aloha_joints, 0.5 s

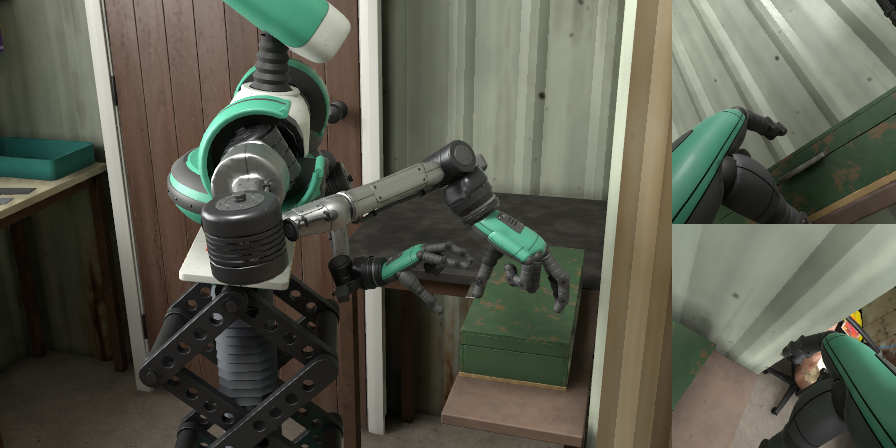R joints 125 94 -114 136 -122 78 -114, 424 -343 978, 0 0 -100, 93 -38 0, 96, tips 15 -12 123, 24 105 124, 7 106 125, -10 40 66, -21 39 59. L joints 29 39 -91 118 -86 -71 106, 369 -19 850, 85 -30 -43, -40 13 -90, 96, tips 15 12 123, 24 -101 126, 7 -106 126, -9 -40 66, -21 -39 59. Torso joints 237. Base. Camera 188 -1410 1487, -2 94 -34, 100 1 -3
[0.499, 0.688, -1.580, 2.063, -1.496, -1.231, 1.855, 1.00, 0.015, 0.012, 0.123, 0.024, -0.101, 0.126, 0.007, -0.106, 0.126, -0.009, -0.040, 0.066, -0.021, -0.039, 0.059, 2.190, 1.645, -1.982, 2.366, -2.124, 1.366, -1.985, 1.00, 0.015, -0.012, 0.123, 0.024, 0.105, 0.124, 0.007, 0.106, 0.125, -0.010, 0.040, 0.066, -0.021, 0.039, 0.059, 0.237, 0.000, 0.000, 0.000]

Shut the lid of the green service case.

[0.493, 0.690, -1.587, 2.071, -1.510, -1.239, 1.849, 1.00, 0.015, 0.012, 0.124, 0.024, -0.105, 0.124, 0.006, -0.106, 0.126, -0.009, -0.040, 0.066, -0.021, -0.038, 0.059, 2.195, 1.668, -1.974, 2.388, -2.124, 1.375, -1.991, 1.00, 0.015, -0.012, 0.123, 0.024, 0.105, 0.124, 0.007, 0.106, 0.125, -0.010, 0.040, 0.066, -0.021, 0.039, 0.059, 0.237, -0.034, 0.000, -0.001]
